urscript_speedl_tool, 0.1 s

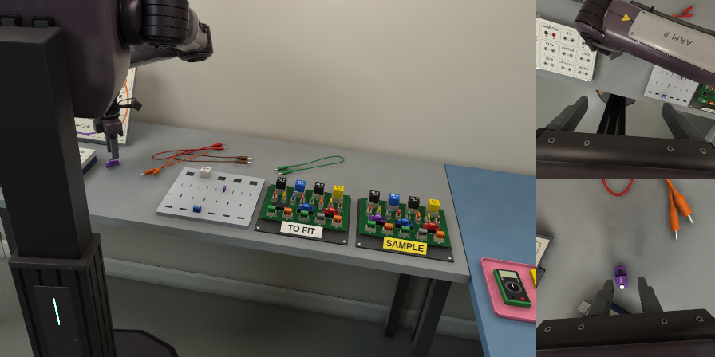R -435 782 1386, 1 100 0, 52 0 -85, 36. L -371 410 1286, 0 100 0, 100 0 0, 110. Base. Camera 824, 3 52 85, 100 -6 0

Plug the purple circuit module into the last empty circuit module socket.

speedl(in_tool([-0.022, -0.012, 0.023, 0.00, 0.00, 0.00]), a=5) # right
rq_move(172) # right
speedl(in_tool([0.000, 0.000, 0.000, 0.00, 0.00, 0.00]), a=5) # left
rq_move(0) # left
set_base([0.000, 0.000, 0.00])
